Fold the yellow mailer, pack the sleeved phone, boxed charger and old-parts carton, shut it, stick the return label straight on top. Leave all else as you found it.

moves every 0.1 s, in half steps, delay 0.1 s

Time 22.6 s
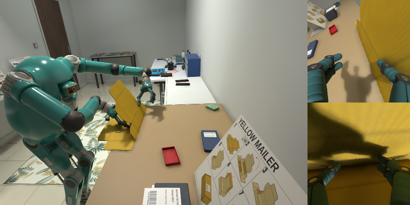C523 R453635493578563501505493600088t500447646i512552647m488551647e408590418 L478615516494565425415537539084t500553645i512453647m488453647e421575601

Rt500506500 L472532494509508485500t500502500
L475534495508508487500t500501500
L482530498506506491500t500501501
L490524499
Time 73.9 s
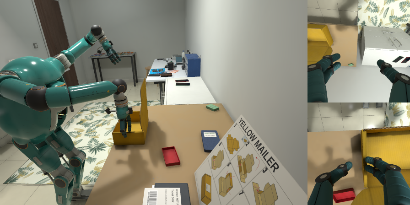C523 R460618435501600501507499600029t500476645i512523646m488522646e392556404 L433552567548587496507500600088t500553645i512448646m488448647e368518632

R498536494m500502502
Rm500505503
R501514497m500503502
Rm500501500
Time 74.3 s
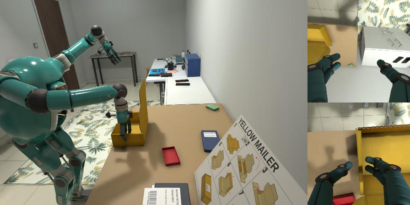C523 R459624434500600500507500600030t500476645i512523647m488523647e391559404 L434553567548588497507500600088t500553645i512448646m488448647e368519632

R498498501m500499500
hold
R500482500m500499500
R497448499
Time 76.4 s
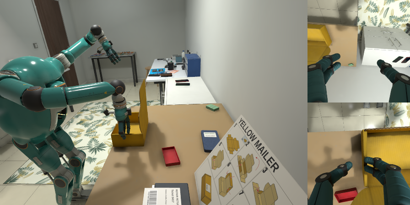C523 R459618431501600502507498600027t500476645i512520644m488520644e390556402 L433552567548587496507500600088t500553645i512448646m488448647e368518632

Ri500505504m500506504
R500540488i500506505m500508505
Ri500507505m500509505
R500516488t500491500i500519505m500521505
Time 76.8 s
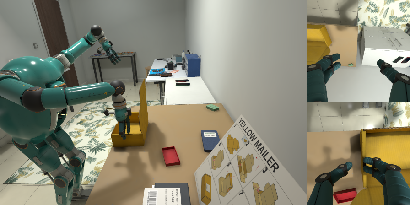C523 R459618432501600503506497600025t500476645i512519644m488518644e390556402 L433553567548588496507500600088t500553645i512448646m488448647e368518632

R501474490t500482500i500531504m500533503
R493452490494492502500t500475500i500542500m500543499
R485446484497478499500t500473500i500533497m500535497
R475464476499466498500t500476500i500519498m500519498
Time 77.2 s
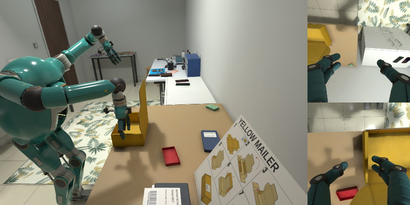C523 R459613430500600500505500600068t500461646i512546649m488546648e390553401 L434553567548588497507500600088t500553645i512448646m488448647e368519632

R475476473500462500500i500505499m500505500
R477480472498464501500m500498501e477480472
R475480473500464500500
R475478473500464500500
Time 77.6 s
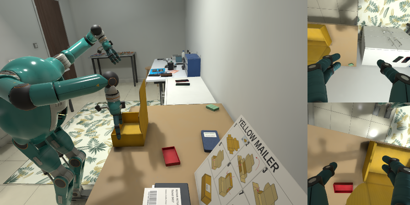C523 R453606424500600500478500598108t500438646i512563646m488564646e385549395 L434552567548587496507500600088t500553645i512448646m488448647e368518632

R474476471500464500500
R474480471501464502500
R475480473501462502500
R475478473498464501500
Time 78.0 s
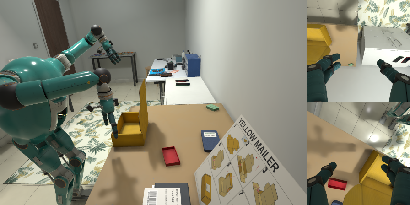C523 R448602419500600500455500589108t500437646i512562646m488563647e379546389 L433552567548587496507500600088t500553645i512448646m488448647e368519632

R475478473498464501500
R475478473500464500500
R475480473500464500500
R474478471500464500500
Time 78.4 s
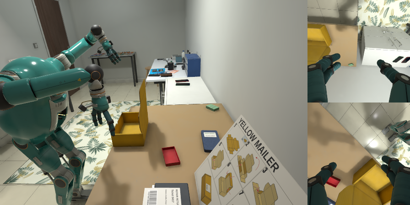C523 R442596412500600500430500571108t500437646i512562646m488562647e373544384 L433552567548587496507500600088t500553645i512448646m488448647e368519632

R475478473500464500500
R480484480500472500500e481484489
R492494491501486502500
R499498498
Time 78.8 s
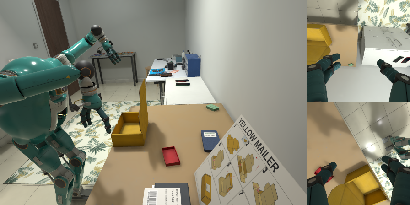C523 R437591407500600500414500551108t500437646i512562646m488562647e367541380 L433552567548587496507500600088t500553645i512448646m488448647e368518632

hold
hold
B502499501
B506496504
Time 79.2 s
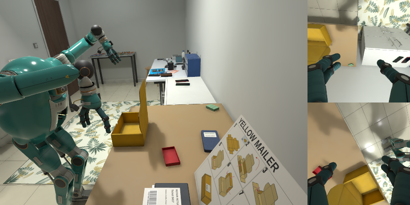C523 R437591407500600500413500550108t500437646i512562646m488562647e367541380 L434552567548588496507500600088t500553645i512448646m488448647e368518632

B511491508
B518486512
R502504496500500500500 B524482516
R503504498 B529478520
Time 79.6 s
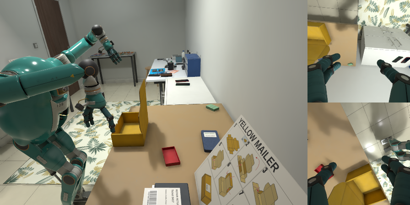C523 R443591406500600500412500548108t500437646i512562646m488562647e375541378 L436552566549587497505500600088t500553645i512448646m488448647e370518629

B534474524
B539471527
B542469529
B545467530
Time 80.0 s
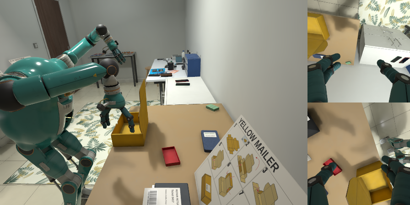C523 R463591403500600500409500542108t500437646i512562646m488562647e397541371 L445552562549587501498500600088t500553645i512448646m488448647e375518621

B546466531
B547465533
B548465533
B548465533
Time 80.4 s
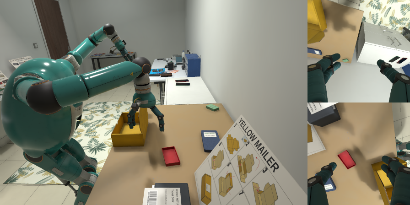C523 R492591402500600500405500533108t500437646i512562646m488562647e429541363 L459552558548587506488500599088t500553645i512448646m488448647e383518610

B546466532
B544467530
B541469528
B537472526
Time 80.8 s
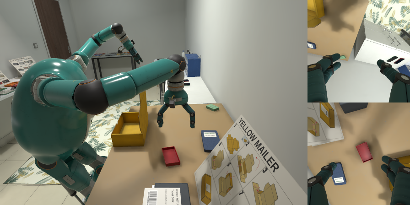C523 R522591403500600500403500523108t500437646i512562646m488562647e463541359 L473552556547588510478500598088t500553645i512448646m488448647e392518600

B533475523
B528479519
B523483516
B517487512
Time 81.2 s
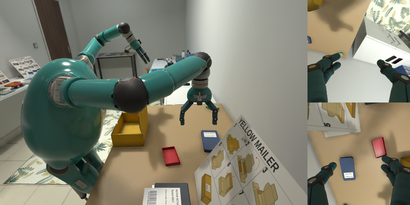C523 R543591406500600500401500516108t500437646i512562646m488562647e487541357 L484552555546588514471500596088t500553645i512448646m488448647e400518593

B511491508
B505496503
hold
hold
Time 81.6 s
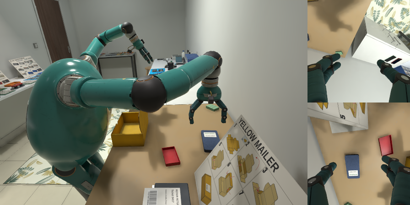C523 R551591407500600500401500514108t500437646i512562646m488562647e496541357 L488552555546588515469500595088t500553645i512448646m488448647e402518591

hold
hold
hold
hold
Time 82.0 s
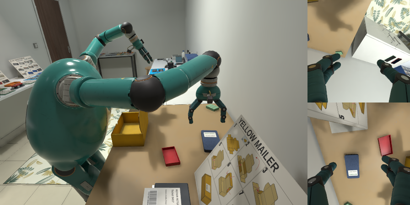C523 R550591407500600500401500514108t500437646i512562646m488562647e496541357 L487552555546588515469500595088t500553645i512448646m488448647e402518591

hold
R512524526
R527548552
R532560563
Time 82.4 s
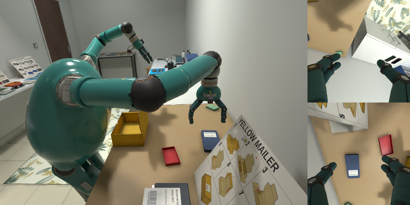C523 R551593409500600500401500514108t500437646i512562646m488562647e497542359 L487552555546587515469500595088t500553645i512448646m488448647e402518591

R530556561
R529558562
R529556560499502498500
R529558560
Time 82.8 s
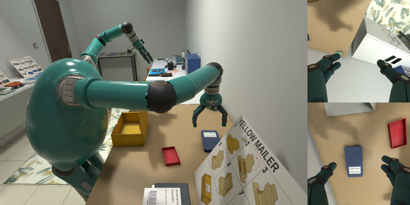C523 R558606423499600500401499514108t500437646i512562646m488562647e504549372 L487552555546588515469500595088t500553645i512448646m488448647e403518591

R526558555
R517564537
R508564516
R503542505
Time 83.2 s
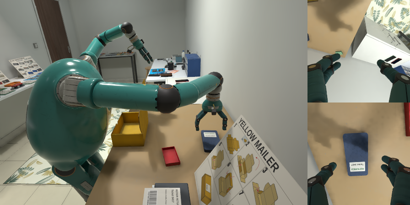C523 R563617434500600499401500514108t500437646i512562646m488562647e508557384 L487552555546588515469500595088t500553645i512448646m488448647e403518591

hold
hold
hold
hold
hold
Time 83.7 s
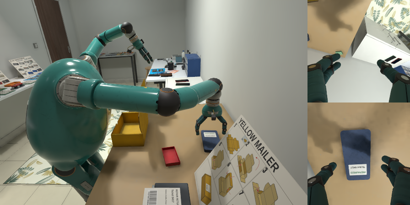C523 R564624435500600499401500514108t500437646i512562646m488562647e508559386 L487552555546588515469500595088t500553645i512448646m488448647e402518591

R499500498
hold
hold
hold
R504526502e502506506
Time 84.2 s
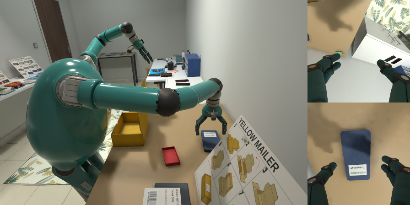C523 R564624434500600499401500514108t500437646i512562646m488562647e508559385 L487552555546588515469500595088t500553645i512448646m488448647e402518591

R507550503e502518513
R507552503500502500500e500524514
R503538501e498518508
R500524500
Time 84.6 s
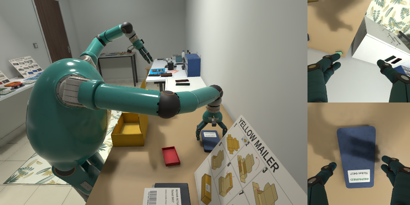C523 R565633435500600499401500515108t500437646i512562646m488562647e509563387 L487552555546587515469500595088t500553645i512448646m488448647e403519591

R500508500
hold
Rt500505500i500495501m500496500
Rt500513500i500487501m500488500
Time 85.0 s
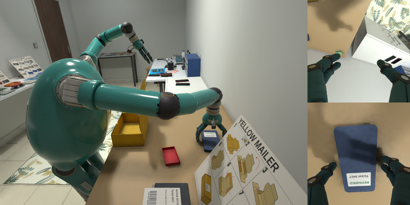C523 R565635435500600499401500515108t500437646i512562646m488562647e508564388 L487552555546588515469500595088t500553645i512448646m488448647e402518591

Ri500487500
Ri500489500m500488500
Rt500504500i500489500m500488500
Rt500491500i500488500m500488500
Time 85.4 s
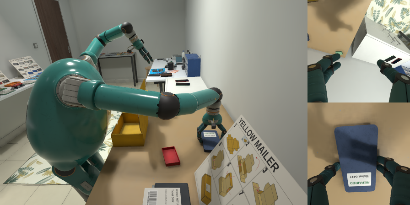C523 R565635435500600499401500515083t500449646i512549647m488549647e508564388 L487552555546588515469500595088t500553645i512448646m488448647e403518591

Rt500495500i500499500m500499500
Rt500504501i500499500m500499500
Rt500512501i500495500m500496500
Rt500519499i500487499m500488499
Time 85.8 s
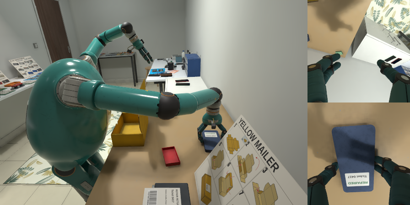C523 R565635435500600499401500515082t500446646i512544647m488545647e508564388 L487552555546588515469500595088t500553645i512448646m488448647e403518591

Ri500486499m500486499
Ri500486499
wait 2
R494460502
R483420504
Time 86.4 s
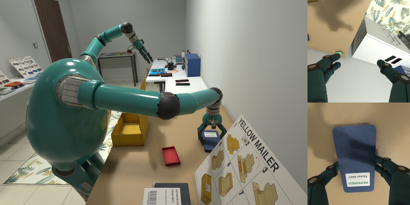C523 R565635435500600499401500515079t500448645i512543647m488544647e508564388 L487552555546588515469500595088t500553645i512448646m488448647e403518591

R461414509
R432436513
R417448516
R414450518
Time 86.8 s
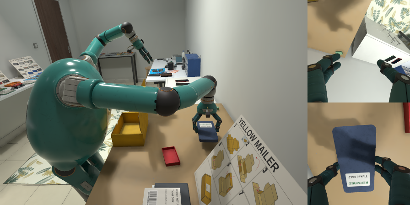C523 R556620437501600499401501515079t500448645i512543647m488543647e507557381 L487552555546588515469500595088t500553645i512448646m488448647e402518591

R414454518e490472471
R414454518e492470477
R414456518e494476483
R412456519e495478489
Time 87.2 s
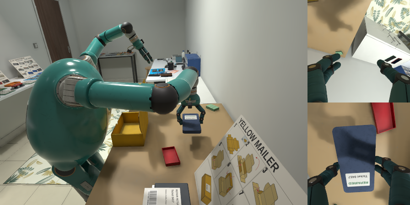C523 R537610441501600499401501515079t500448645i512543647m488543647e505551374 L487552555546588515469500595088t500553645i512448646m488448647e402518591

R414454518
R420458516
R452474510
R485490503
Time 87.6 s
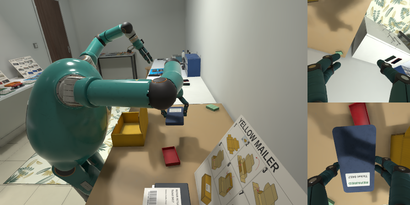C523 R519600445501600500401501515079t500448645i512543647m488543647e505546372 L487552555546588515469500595088t500553645i512448646m488448647e402518591

hold
hold
R500500500
hold
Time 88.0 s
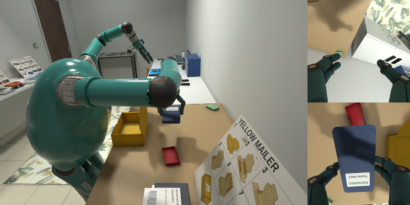C523 R517599445500600499401500515079t500448645i512543647m488543647e505546372 L487552555546588515469500595088t500553645i512448646m488448647e403518591

B500500497
B500499489
B500497478
B501496467
B501495456
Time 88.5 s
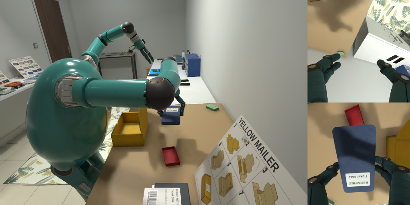C523 R516599441500600499402500519079t500448645i512543647m488543647e502546368 L491552552547588513472500596088t500553645i512448646m488448647e407518590

B501493447
B501492438
B501492432
B501491427
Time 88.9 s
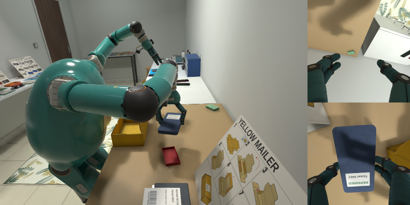C523 R514599420500600499406500534079t500448645i512543647m488543647e488546351 L506552534548588506488500599088t500553645i512448646m488448647e429518585

B501490424
B501491423
B501491423
B501491426
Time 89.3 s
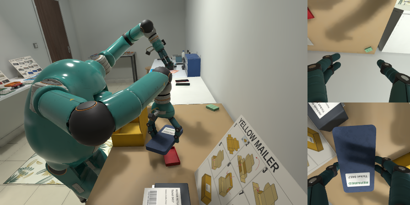C523 R504599391500600500416500554079t500448645i512543647m488543647e463546329 L522552503548588495511500599088t500553645i512448646m488448647e459518570

B501491430
B501492434
B500493441
B500494451
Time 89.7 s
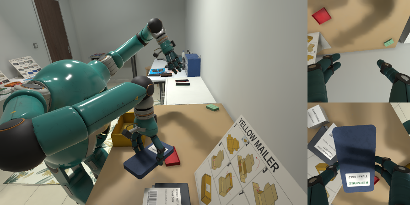C523 R489599366500600500430500571079t500448645i512543647m488543647e436546315 L531552472546588485532500595088t500553645i512448646m488448647e484518551

B501495461
B501496471
B500498482
hold
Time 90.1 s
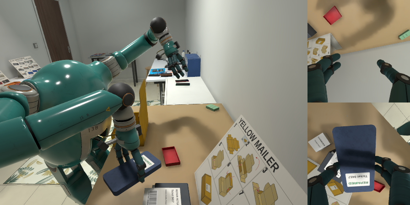C523 R478599353500600500439500580079t500448645i512543647m488543647e418546309 L532552453543588479544500590088t500553645i512448646m488448647e496518537

hold
hold
hold
hold
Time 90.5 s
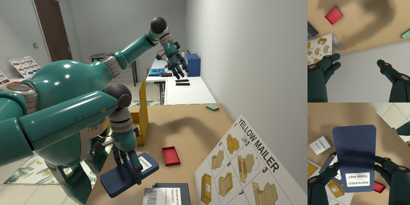C523 R477599353500600499440500580079t500448645i512543647m488543647e417546309 L532552452543588478545500590088t500553645i512448646m488448647e497518536

hold
hold
R490476540500488500500
R479452578500478500500
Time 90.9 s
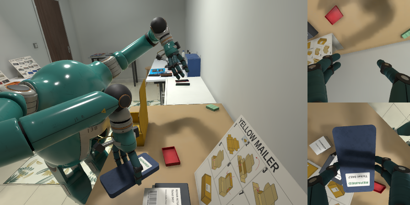C523 R477599353500600499440500580079t500448645i512543647m488543647e417546309 L532552451543588478545500589088t500553645i512448646m488448647e497518536

R475442593500474500500
R475444593500474500500
R475444593500474500500
R476444592501474502500
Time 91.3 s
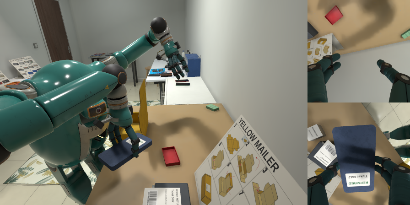C523 R472588371500600499427501568079t500448645i512543647m488543647e426541314 L532552451543588478545500590088t500553645i512448646m488448647e497518536

R476444592501472502500
R475444593500472500500e555456555
R475446593500474500500
R477450594501474502500
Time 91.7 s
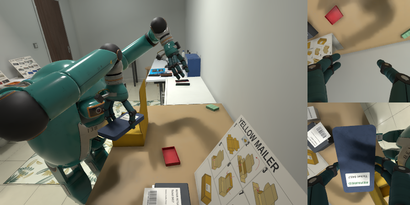C523 R467576392500600499414501552079t500448645i512543647m488543647e439533325 L533552451543588478545500590088t500553645i512448646m488448647e497518536

R478460598501474502500
R480472601503476501500
R485490605502478499500
R488508606500480500500
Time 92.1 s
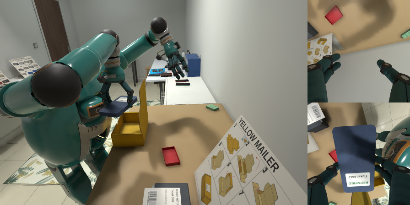C523 R462567413500600500406500534079t500448645i512543647m488543647e451526342 L533552451543588478545500590088t500553645i512448646m488448647e497518536

R492530601500482500500e540498591
R498548597502486499500e534510585
R501558590502488499500e530522583
R502564584502490499500e525528579
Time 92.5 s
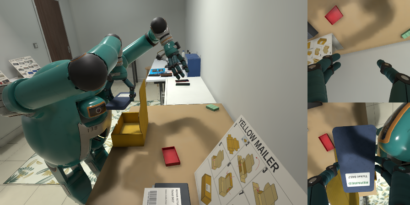C523 R461573436500600500402500521079t500448645i512543647m488543647e460525362 L533552451543588478545500590088t500553645i512448646m488448647e497518536

R503572582503490501500e520534575
R504576576503490501500
R503582567502492499500
R503588560502492499500
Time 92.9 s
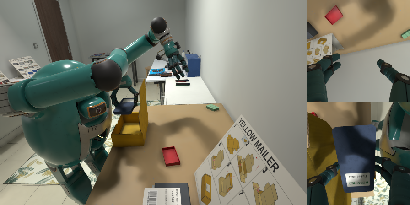C523 R461589454500600500401500513079t500448645i512543647m488543647e465532379 L532552451543588478545500590088t500553645i512448646m488448647e497518536

R503592553500492500500
R503588546500492500500
R503554527
R501518509502498499500
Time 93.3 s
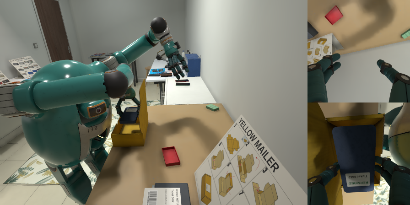C523 R462609466499600499400499507079t500448645i512543647m488543647e466544392 L533552451543588478545500590088t500553645i512448646m488448647e497518536

hold
hold
hold
hold
